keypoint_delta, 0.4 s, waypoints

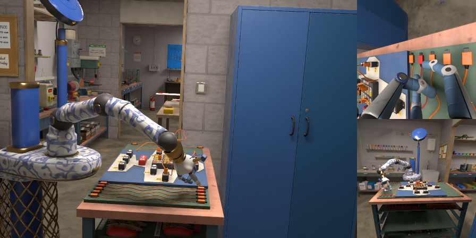R 93 475 1405, 48 74 47, -47 67 -57, 33, tips 0 28 102, 20 11 147, -20 11 147. Base. Camera 555, 1 15 99, 100 -4 0

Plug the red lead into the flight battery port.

R515520514502494503498501499t500500500i501501499m500500500 B500500500
